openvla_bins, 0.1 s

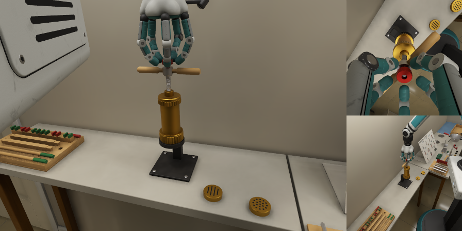R -16 -137 539, 5 90 42, -52 38 -76, 40, tips 0 -28 147, 27 -9 147, 16 23 146, -16 22 147, -26 -8 147. Base. Camera 433, -5 -90 -42

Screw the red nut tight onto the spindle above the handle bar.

128 128 128 128 128 128 45 128 131 128 125 129 128 126 126 128 130 126 128 130 129 128 128 128 128
